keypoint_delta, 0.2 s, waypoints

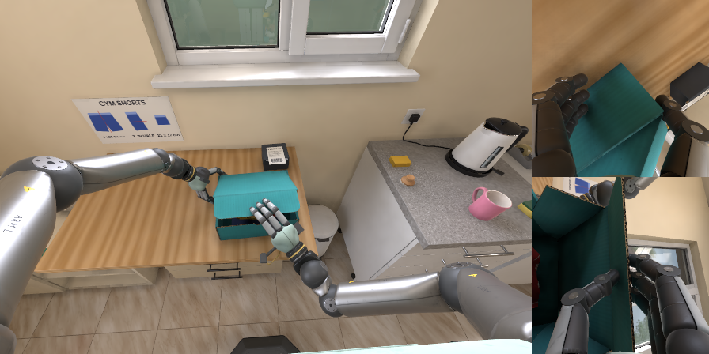R -16 547 363, -64 -32 70, 4 -92 -39, 0, tips 0 -9 144, 23 10 147, 0 6 147, -23 2 144. L -196 706 566, 49 83 26, 39 -47 79, 90, tips 0 58 145, 23 -50 147, 0 -50 147, -23 -53 147. Base. Camera 768, 0 75 66, 100 0 0

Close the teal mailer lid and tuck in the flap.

R499504502499498499499498499t500521489i500474486m500487494r500492496 L504501493502501494502498504t500496501i500500500m500500500r500500500 B500500500
